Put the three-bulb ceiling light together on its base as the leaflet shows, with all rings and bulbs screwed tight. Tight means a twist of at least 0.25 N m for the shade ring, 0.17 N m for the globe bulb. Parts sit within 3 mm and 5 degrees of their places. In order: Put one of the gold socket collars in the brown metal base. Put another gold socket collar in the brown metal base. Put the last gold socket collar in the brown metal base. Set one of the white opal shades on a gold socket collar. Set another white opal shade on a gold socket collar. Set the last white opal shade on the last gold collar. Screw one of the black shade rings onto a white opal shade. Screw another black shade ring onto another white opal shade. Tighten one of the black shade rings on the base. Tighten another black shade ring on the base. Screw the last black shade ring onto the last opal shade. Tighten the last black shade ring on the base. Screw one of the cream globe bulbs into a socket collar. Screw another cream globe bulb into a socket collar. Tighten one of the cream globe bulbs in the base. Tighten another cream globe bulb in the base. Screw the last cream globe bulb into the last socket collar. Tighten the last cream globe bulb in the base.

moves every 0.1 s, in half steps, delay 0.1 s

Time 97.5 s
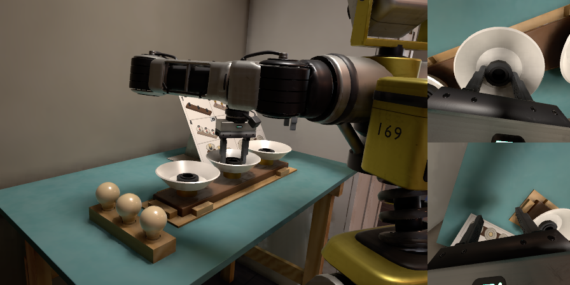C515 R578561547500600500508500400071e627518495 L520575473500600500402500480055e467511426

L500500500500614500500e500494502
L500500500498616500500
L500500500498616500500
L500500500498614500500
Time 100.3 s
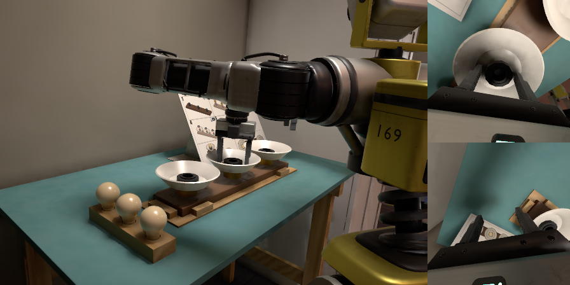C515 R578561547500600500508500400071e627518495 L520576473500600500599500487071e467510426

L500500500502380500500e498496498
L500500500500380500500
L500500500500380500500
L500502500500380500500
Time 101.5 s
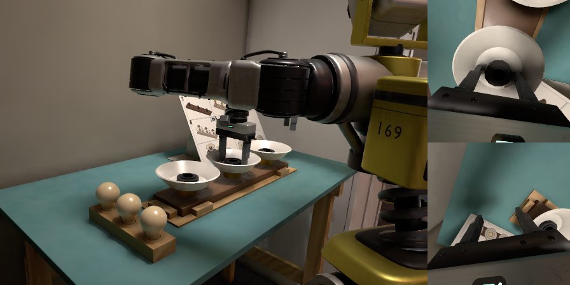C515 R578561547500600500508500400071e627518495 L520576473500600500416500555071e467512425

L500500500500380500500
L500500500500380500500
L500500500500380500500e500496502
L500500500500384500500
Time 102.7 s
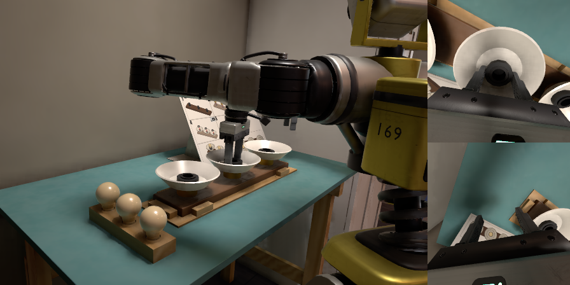C515 R578561547500600500508500400071e627518495 L519576473500600500451500413055e466512425

L502500500500612500500
L500500500500614500500e500492502
L500500500500614500500
L500500500500614500500
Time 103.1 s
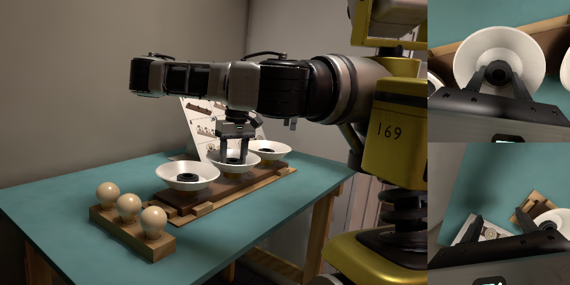C515 R578561547500600500508500400071e627518495 L520576473500600500405500470055e467512425

L500500500498614500500
L500500500500614500500
L500500500500614500500e500494502
L500500500500616500500
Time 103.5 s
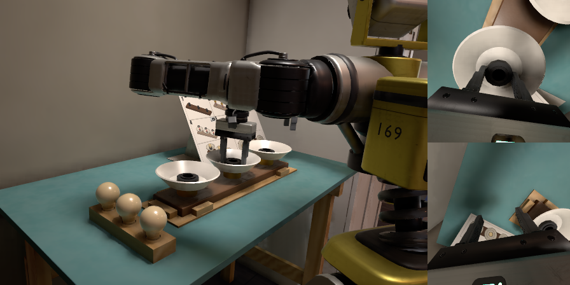C515 R578561547500600500508500400071e627518495 L520576473500600500415500552055e467512425

L498500500500616500500
L498500500500614500500
L498500500500614500500
Re500502500 L498500500500614500500e502494502
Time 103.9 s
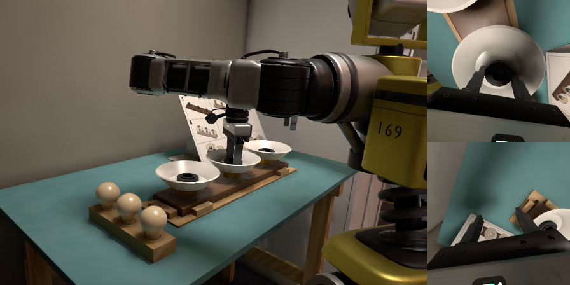C515 R578561547500600500508500400071e627518495 L520576473500600500484500599055e467511425

L498500500500614500500
L498500502500614500500
L498500502500614500500
L498500502500614500500
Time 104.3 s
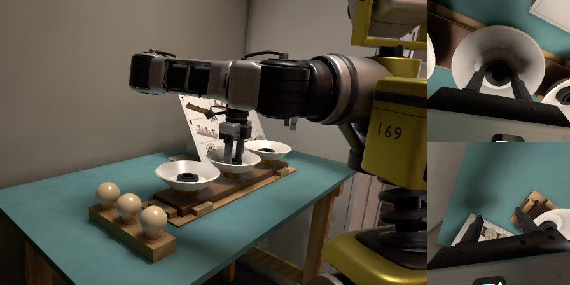C515 R578561547500600500508500400071e627518495 L520576473500600500564500577055e467511425

Re500500500 L498500502500614500500e502492502
L500500502500616500500
L500500502500616500500
L500500502500606500500
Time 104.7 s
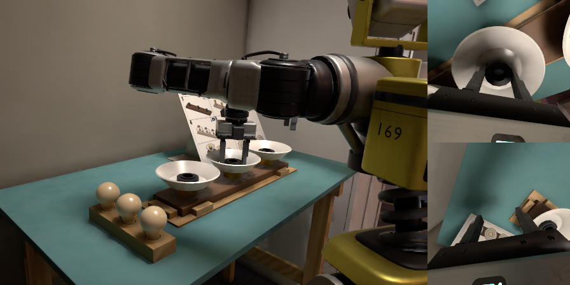C515 R578561547500600500508500400071e627518495 L520576473500600500600500502055e467510426

L500500502500566500500
L500500502500524500500
hold
hold
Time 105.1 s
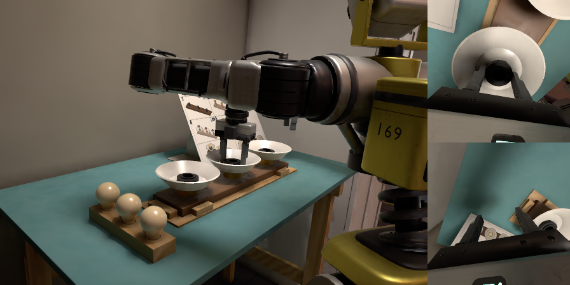C515 R578561547500600500508500400071e627518495 L520576473500600500588500453055e467510425

L500500502500500500516
hold
hold
hold
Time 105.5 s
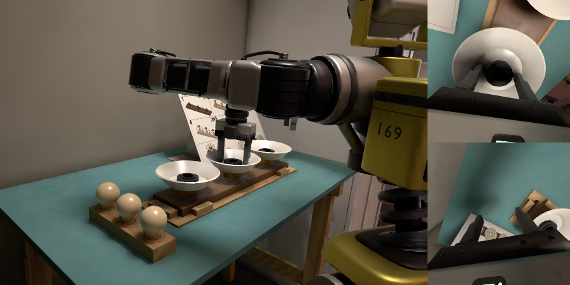C515 R578561547500600500508500400071e627518495 L520576473500600500588500452071e467510426

L500500500500492500500
L500500500500450500500
L500500500500404500500e500496500
L500500500500384500500
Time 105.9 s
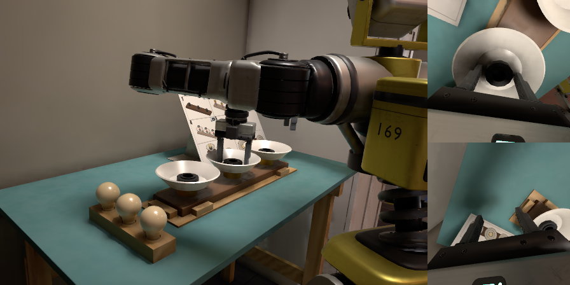C515 R578561547500600500508500400071e627518495 L520576473500600500597500476071e467510426

L502500500500380500500
L500502500500380500500
L500500500500380500500
Re500502500 L500498500500380500500e500496500
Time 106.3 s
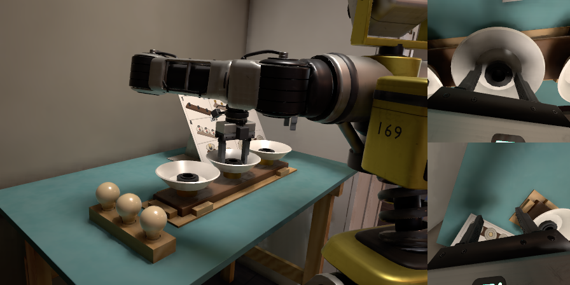C515 R578561547500600500508500400071e627518495 L520577473500600500586500552071e467511426

L500500500500380500500
L500500500500380500500
L500500500500380500500
L500500500500380500500
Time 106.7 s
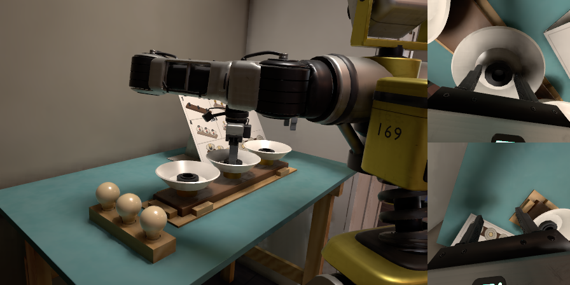C515 R578561547500600500508500400071e627518495 L520576473500600500502500600071e467511426

L500500500500380500500e498500500
L500500500500380502500
L500500500500380502500
L500500500500380500500e500500502
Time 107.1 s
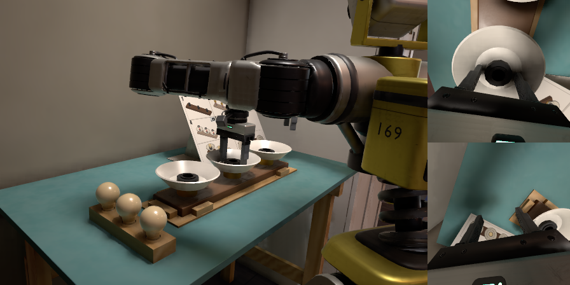C515 R578561547500600500508500400071e627518495 L520576473500600500423500564071e467511426

L500500500502380500500
L500500500502380500500
L500500498500380500500
L500500500500380500500e502500502
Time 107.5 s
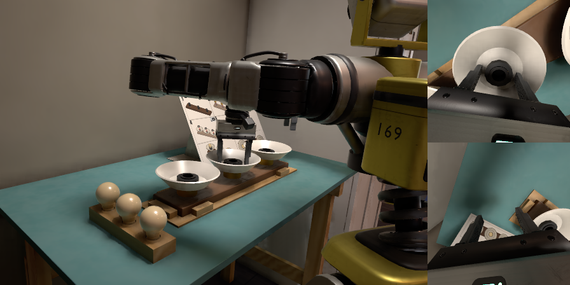C515 R578561547500600500508500400071e627518495 L520576473500600501402500479071e467512425

L500500500500384500500
L500500500500406500500
L500500500500434500475
L500500500500464500500
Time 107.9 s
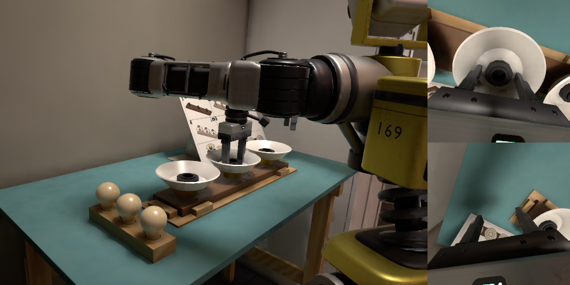C515 R578561547500600500508500400071e627518495 L520576473500600500444500417071e466513425

hold
hold
L500500500500508500500
L500500500500548500500
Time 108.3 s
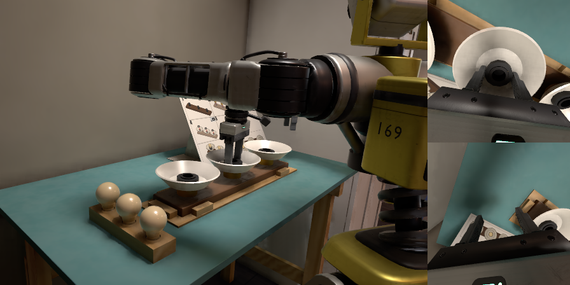C515 R578561547500600500508500400071e627518495 L520576473500600500452500412055e466513425

L500500500500590500500e502492504
L500500500500608500500
L500500500500612500500
L500500500500614500500
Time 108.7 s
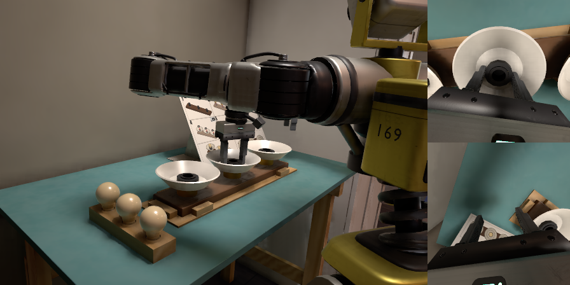C515 R578561547500600500508500400071e627518495 L520576473500600500409500459055e466512425

L500500500500612500500
L500500500500612500500e500494502
L500500500500614500500
L500500500500614500500
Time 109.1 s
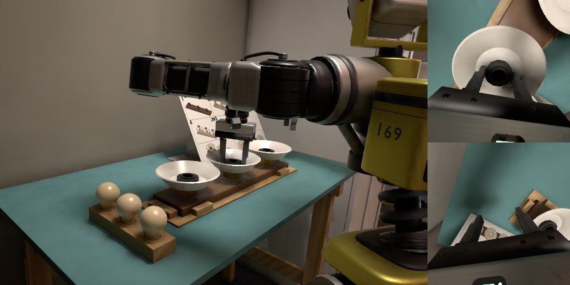C515 R578561547500600500508500400071e627518495 L520577473500600500409500541055e467512425

L500500500500612500500
L500500500500612500500
L500500500500612500500e500494502
L498500500500614500500
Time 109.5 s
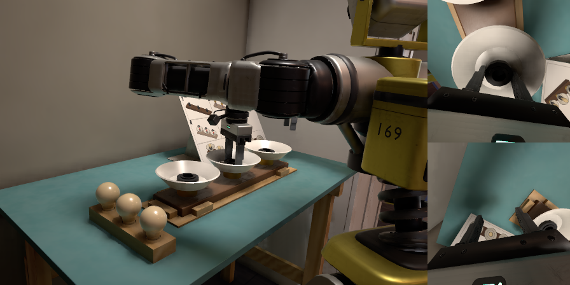C515 R578561547500600500508500400071e627518495 L520577473500600500470500595055e467512425

L498500500500614500500
L498500500500612500500
Re500502500 L500500500500612500500e502494502
L500500502500614500500
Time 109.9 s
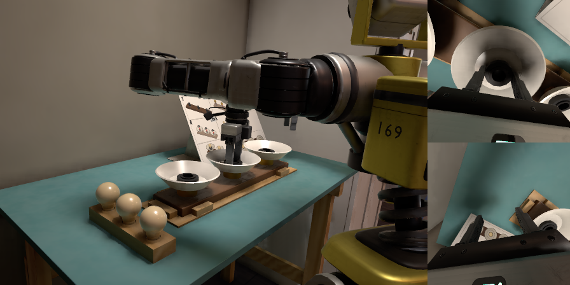C515 R578561547500600500508500400071e627518495 L520577473500600500551500586055e467511425

L500500502500614500500
L500500502500612500500
L500500502500606500500
L500500502500578500500e502496502
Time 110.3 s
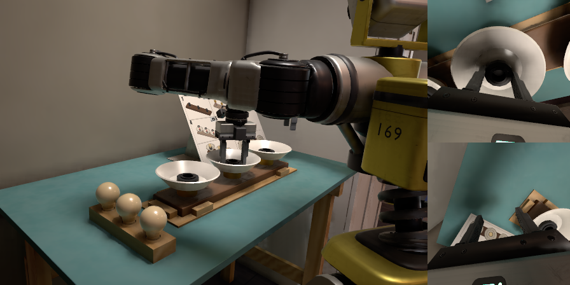C515 R578561547500600500508500400071e627518495 L520577473500600500598500519055e467511426

L500500502500544500500
L500500502500522500500
hold
hold
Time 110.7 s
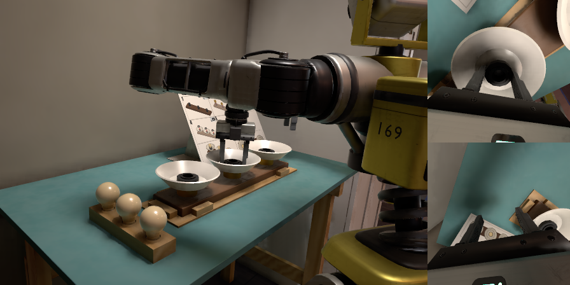C515 R578561547500600500508500400071e627518495 L520577473500600500600500492055e467510426

L500500502502506500515
hold
hold
hold
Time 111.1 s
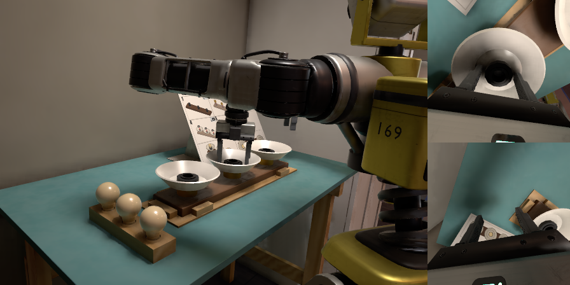C515 R578561547500600500508500400071e627518495 L520577473500600500599500490070e467510426

R502498498 L500498498
R511492493500498500500 L500486498
R523482486500494500500 L500468500
R540470476500490500500 L500448500
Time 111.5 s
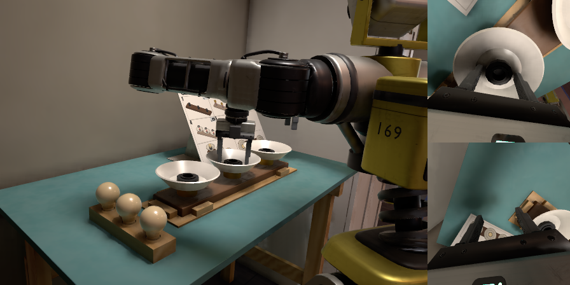C515 R579560546500600500509500400071e629518495 L520575473500600501599500489070e467510425

R551460467500488500500 L502436500
R558456461500488500500e577490497 L502442500
R558456463500488500500e575474495 L500458500e502474498
R547464472498488500500e559468493 L498478500e502486500
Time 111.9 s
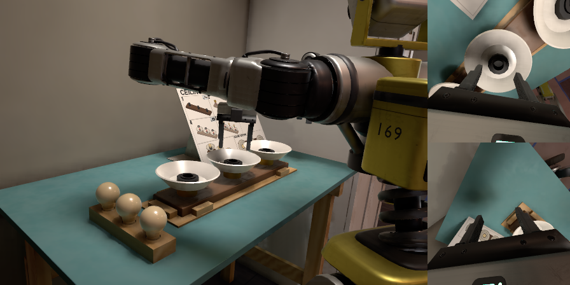C515 R591551539500600501517501402071e643518495 L520563473500600501599500489070e466505425

R530476479498492500500e537472491 Le502492500
R515488489e520484496 L500502500
hold
hold
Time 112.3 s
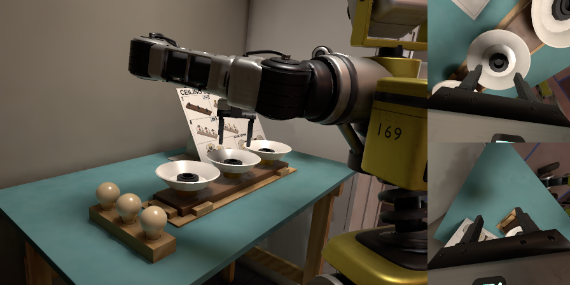C515 R596547535500600501522501402071e652512494 L520561473500600501599500489070e467502424

hold
B499500501
B499500505
B500500513
B501500522
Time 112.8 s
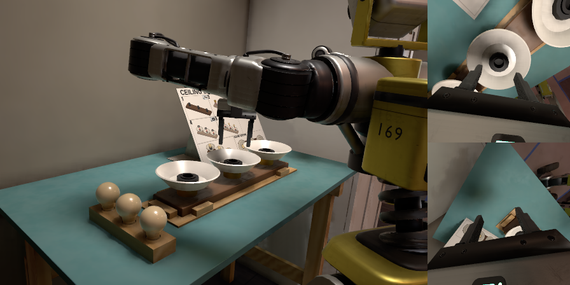C515 R596547535500600500523500403071e652512494 L519561472500600501599500490070e467502424

R498500500 L498500500 B501500532
R498500500 B500500541
B500500549
R498500500500498500500 B500500556
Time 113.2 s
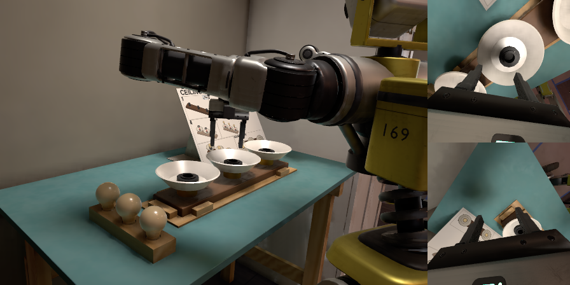C515 R582547535500600500531500405071e642512500 L512561466500600500600500499070e464502413

L498500500 B500500562
B500500568
B501500573
R498500500 B501500577
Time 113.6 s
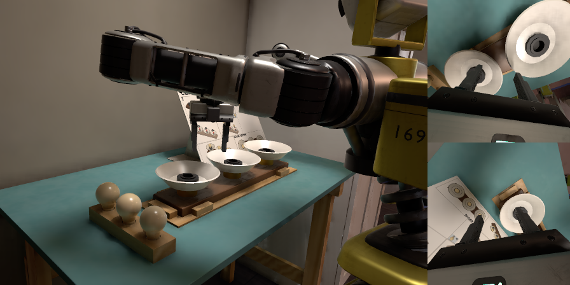C515 R556547532500600500549500413071e621512508 L499561451500600501598500517070e462502389

B501500579
L500500498 B500500580
B500500581
B501500581
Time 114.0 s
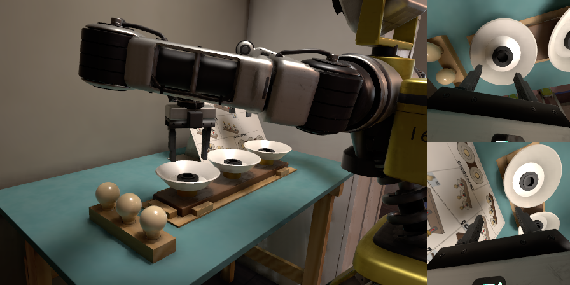C515 R523547521500600500568500427071e592512513 L488561429500600501592500540070e466502360

B501500579
B500500576
B500500572
B501500567
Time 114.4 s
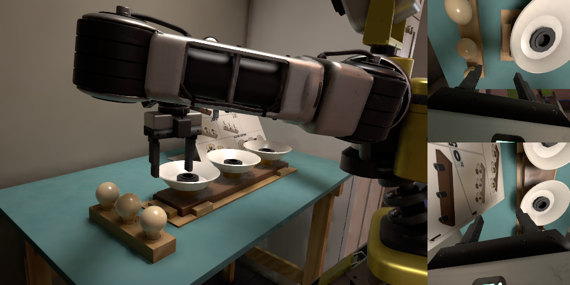C515 R494547502500600500584500445071e563512511 L482561404500600501579500561070e477502333

B501500561
L500500502 B500500554
R502500500 B500500547
B500500539
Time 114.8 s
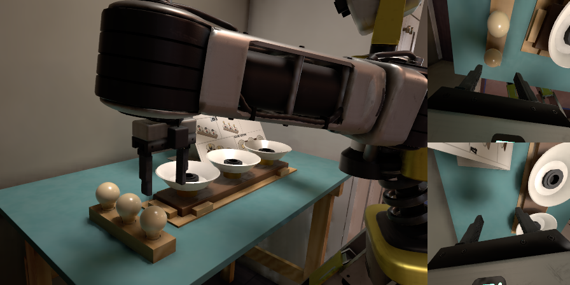C515 R475547483500600500592500462071e540512505 L481561385500600501567500575070e490502313

R502500502 B500500530
B500500521
R502500502 L500500502 B500500512
hold
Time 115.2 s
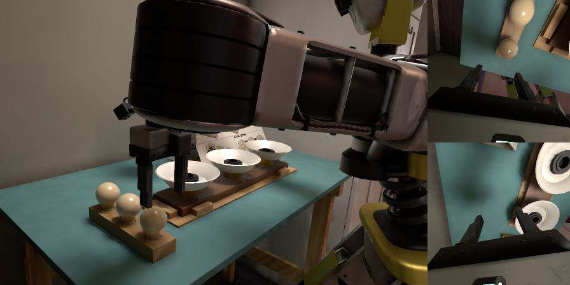C515 R467547472500600500596500471071e530512500 L482561375500600500559500581070e498502305

hold
hold
hold
L498502504500486500500
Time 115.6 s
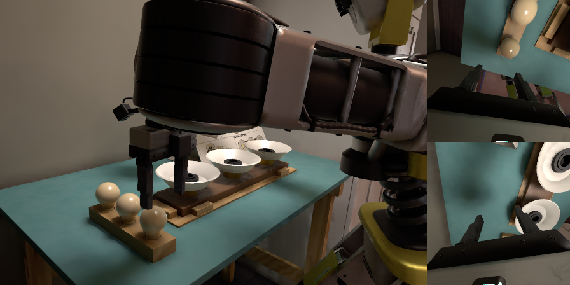C515 R466547472500600500596500472071e530512500 L482561374500600500559500581070e498502304

L495504508500468500500
L491508513500446500500
L488510517500430500500
L488510519500424500500
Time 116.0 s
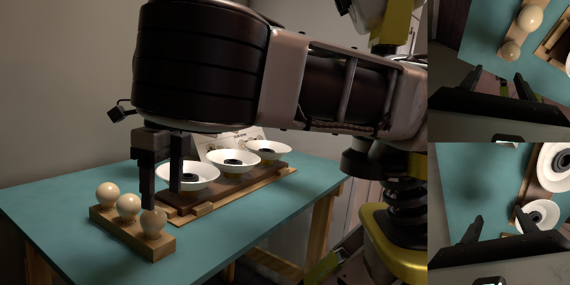C515 R466547472500600500596500472071e530512500 L481562376500600500538500592070e497503306

L488510521500422500500
L486512521500420500500e490498523
L486512519500420500500e492492519
L488510519500422500500e492498519
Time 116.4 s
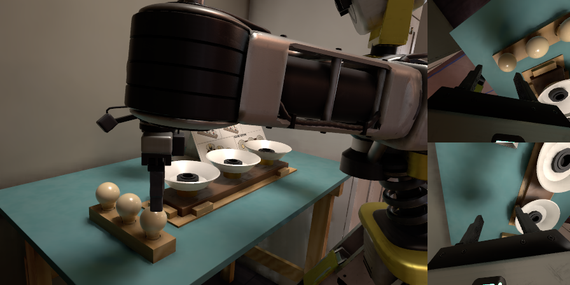C515 R466547472500600500596500472071e530512500 L478564380500600500481500598070e495503311

L488508519500426500503e492502519
L491508515500440500500
L493506509500458502500
L497504506500478502500
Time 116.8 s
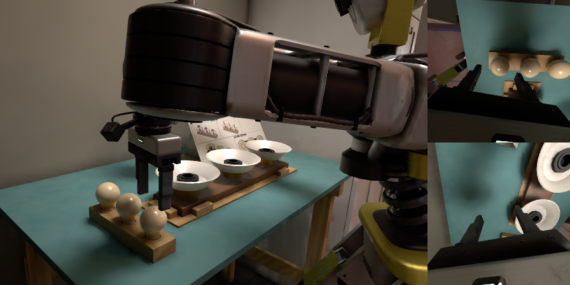C515 R466547472500600500596500472071e530512500 L476566384501600500434501575073e493503315

hold
hold
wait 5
L498500500
hold
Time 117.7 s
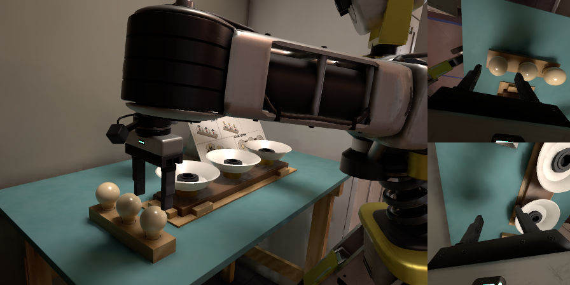C515 R466547472500600500596500472071e530512500 L476567385500600500427500568073e493503316

hold
hold
L502510500
L504522500502500498500
